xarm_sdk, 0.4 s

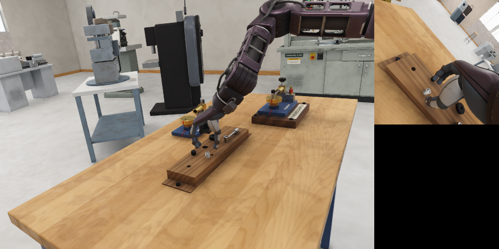R 568 -87 71, 0 0 -100, 96 -29 0, 37, tips 13 14 104, 20 64 105, 5 64 105, -8 34 55, -17 32 50. Camera 504 569 379, 16 -92 -35, -99 -13 -10
arm.set_servo_cartesian([568.2, -86.7, 70.6, -180.0, -0.2, 73.3])
arm.set_gripper_position(394)
arm.move_thumb(12.7, 14.1, 104.2)
arm.move_index(19.7, 64.2, 104.8)
arm.move_middle(4.9, 63.9, 104.9)
arm.move_ring(-8.0, 33.9, 55.3)
arm.move_little(-17.4, 32.2, 49.7)

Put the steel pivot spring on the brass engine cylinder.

arm.set_servo_cartesian([568.0, -87.0, 54.4, -180.0, -0.2, 73.2])
arm.set_gripper_position(292)
arm.move_thumb(12.7, 19.1, 104.2)
arm.move_index(19.7, 59.3, 104.8)
arm.move_middle(4.9, 58.9, 104.9)
arm.move_ring(-8.1, 34.0, 54.9)
arm.move_little(-17.2, 32.2, 49.6)
